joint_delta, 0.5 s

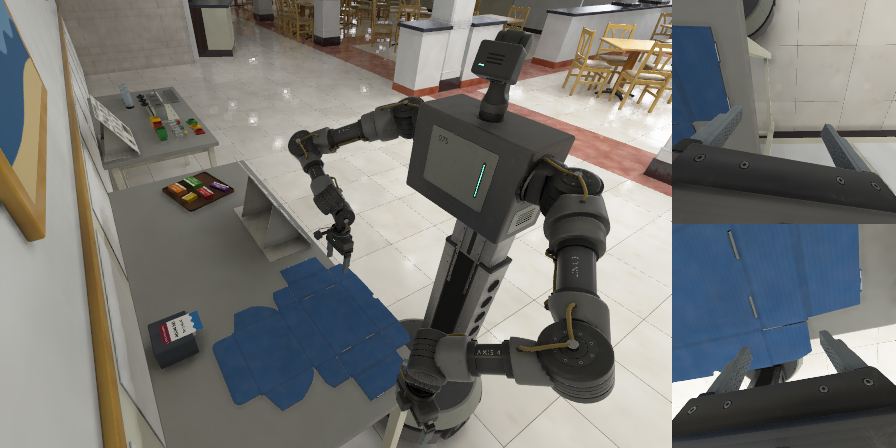R joints 61 45 -105 124 -64 -42 -18, 333 -258 844, 11 5 -99, 0 -100 -5, 95. L joints 75 40 -107 95 -65 -14 130, 479 306 866, -1 1 -100, 24 97 1, 110. Torso joints 859. Base. Camera 866 530 1764, -44 -66 -62, -84 54 3

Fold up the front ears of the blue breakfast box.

R501500500502498500503495 L518429435579508459229495 T499
